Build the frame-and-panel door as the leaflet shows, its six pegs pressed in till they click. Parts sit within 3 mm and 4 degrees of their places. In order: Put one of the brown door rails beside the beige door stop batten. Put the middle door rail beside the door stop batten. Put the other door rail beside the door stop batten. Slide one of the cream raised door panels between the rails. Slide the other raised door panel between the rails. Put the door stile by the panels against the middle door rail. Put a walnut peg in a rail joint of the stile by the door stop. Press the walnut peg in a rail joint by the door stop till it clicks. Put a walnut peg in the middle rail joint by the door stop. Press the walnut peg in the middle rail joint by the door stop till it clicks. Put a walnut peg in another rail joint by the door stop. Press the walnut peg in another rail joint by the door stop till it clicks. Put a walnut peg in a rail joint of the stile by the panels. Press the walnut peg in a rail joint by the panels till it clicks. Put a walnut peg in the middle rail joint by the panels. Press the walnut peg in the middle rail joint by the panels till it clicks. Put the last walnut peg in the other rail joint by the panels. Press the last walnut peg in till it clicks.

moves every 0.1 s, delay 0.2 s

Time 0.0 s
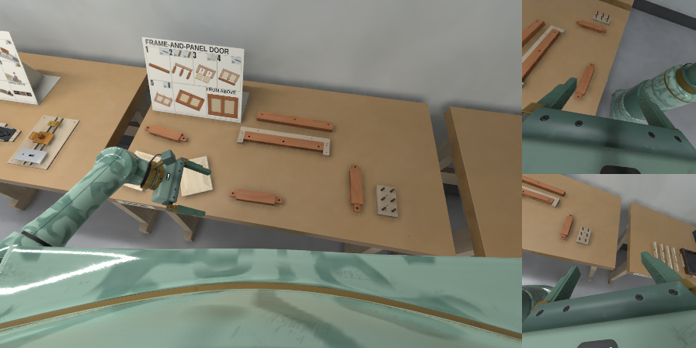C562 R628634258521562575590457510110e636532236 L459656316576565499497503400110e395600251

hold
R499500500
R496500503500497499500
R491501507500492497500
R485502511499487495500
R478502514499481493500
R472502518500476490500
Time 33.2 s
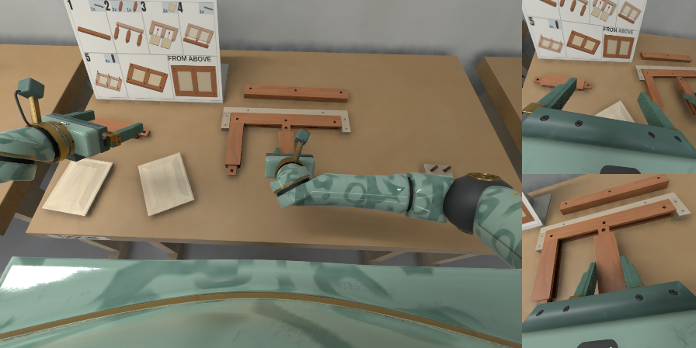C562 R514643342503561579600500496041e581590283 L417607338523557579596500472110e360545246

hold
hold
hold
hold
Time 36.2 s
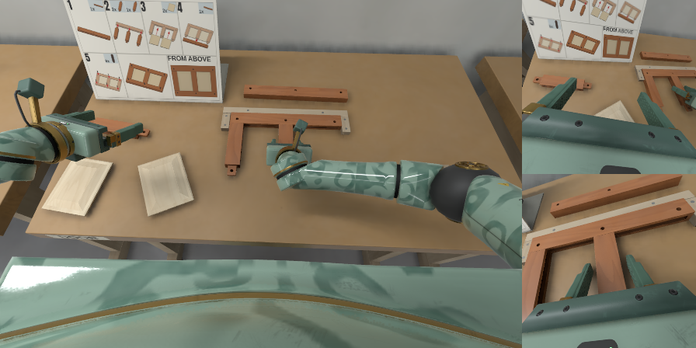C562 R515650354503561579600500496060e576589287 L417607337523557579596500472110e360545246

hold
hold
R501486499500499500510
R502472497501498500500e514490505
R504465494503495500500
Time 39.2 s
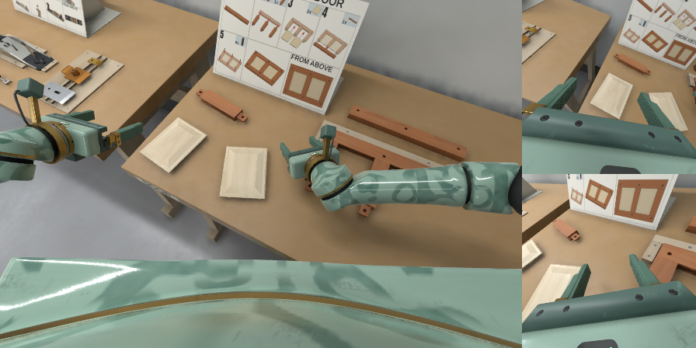C562 R520636344478550583597500526070e598579283 L417607337523557579596500472110e360545246

B508508564
B507507555
B505506546
B504504534
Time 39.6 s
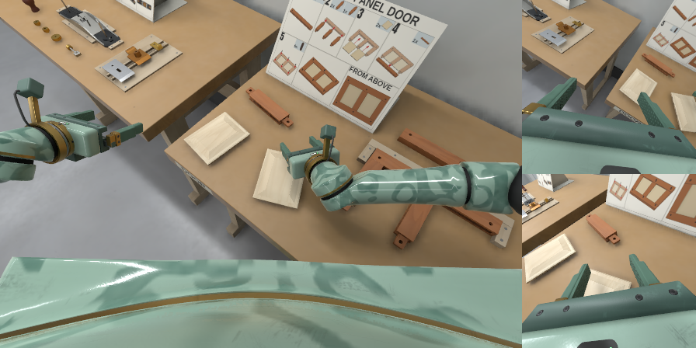C562 R520636344478550584597500526070e598579283 L417607337523557579596500472110e360545246

B503502522
B502501510
hold
hold
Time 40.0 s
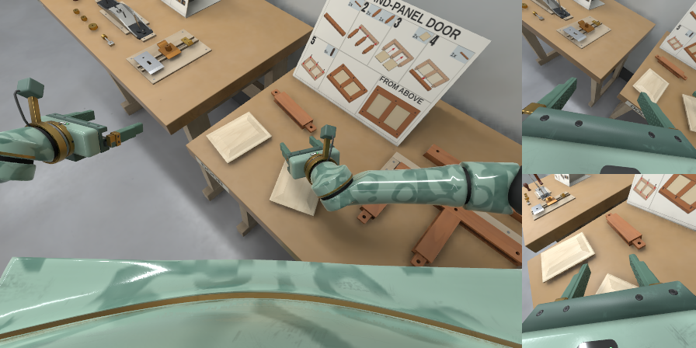C562 R520635344478550584597500526070e597579283 L417607337523557579596500472110e360545246

hold
hold
hold
R503512504
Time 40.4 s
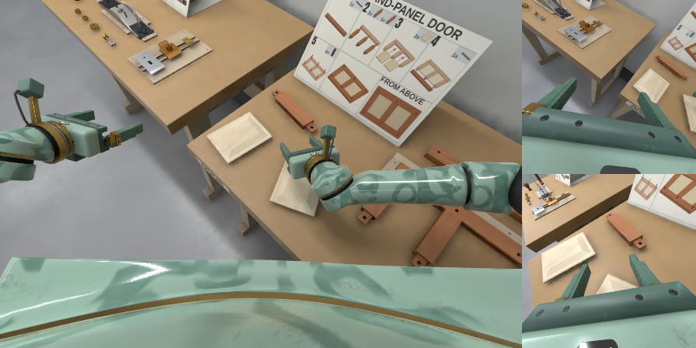C562 R520635344477550584597500526070e597579283 L417607337523557579596500472110e360545246

R505522508500501500500
R504519507
R502509503500501500500
R501503500
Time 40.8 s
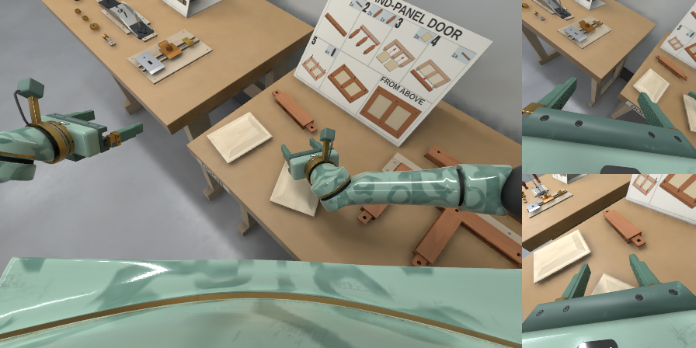C562 R522642346478550584597500525070e595581283 L417607337523557579596500472110e360545246

hold
hold
hold
R501498520499494499500
R503496540497489499500
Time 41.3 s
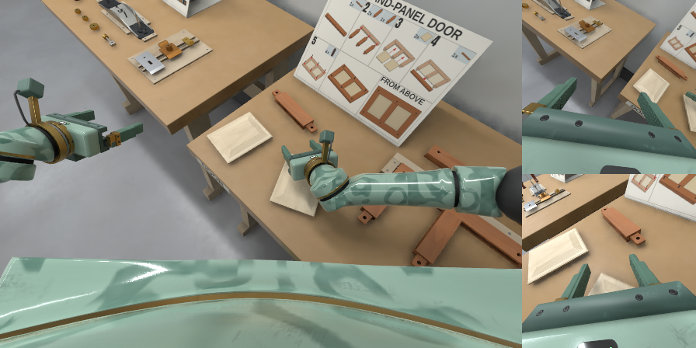C562 R522643347479550584597500524070e595582283 L417607337523557579596500472110e360545246

R504495550496487499500
R503496549496486498500
R503495548496486498500
R503494546497487498500
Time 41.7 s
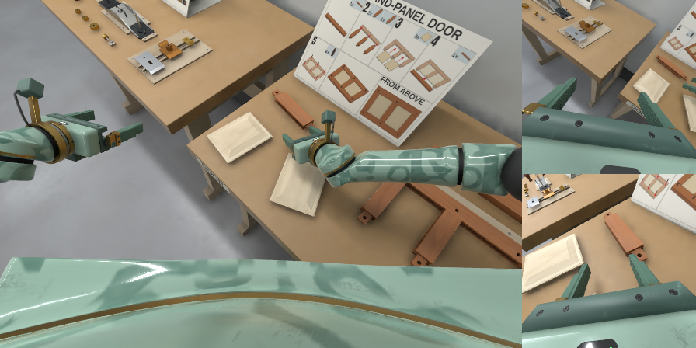C562 R523642362468554578592500538070e593572292 L417607337523557579596500472110e360545246

R503494540497488499500
R502496531497490499500
R501497520498494499500
R500498509
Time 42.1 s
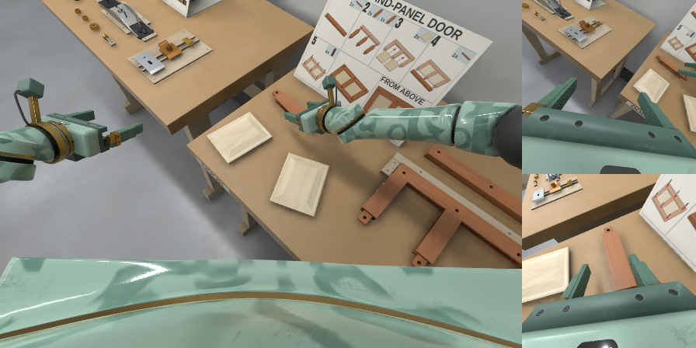C562 R524640380456558569584500555070e585564299 L417607337523557579596500472110e360545246

hold
hold
hold
R496510505
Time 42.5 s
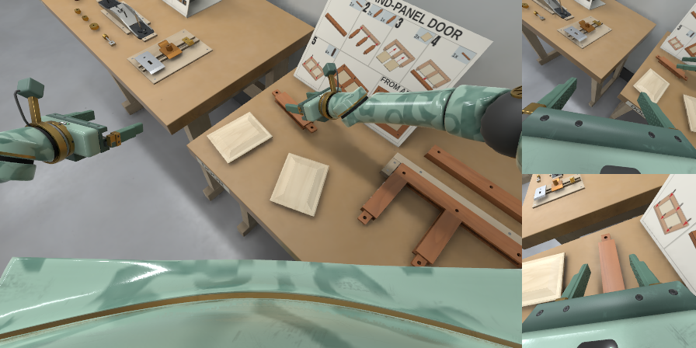C562 R524639384454559566582500557070e583564301 L417607337523557579596500472110e360545246

R492519510500499500500
R490525511
R493523509
R496515503
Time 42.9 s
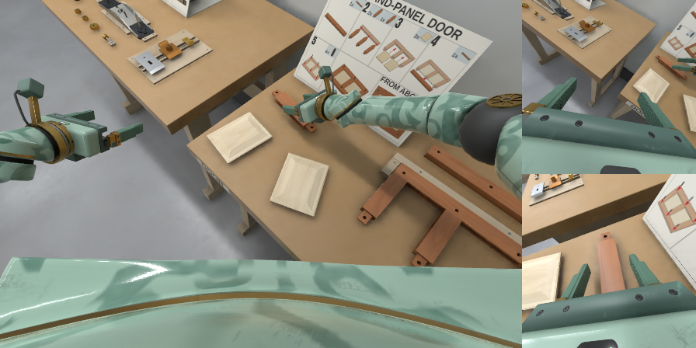C562 R521646388453559566581500558070e575571300 L417607337523557579596500472110e360545246

hold
R501500500
R501500500500501500460
R500500500500500500460
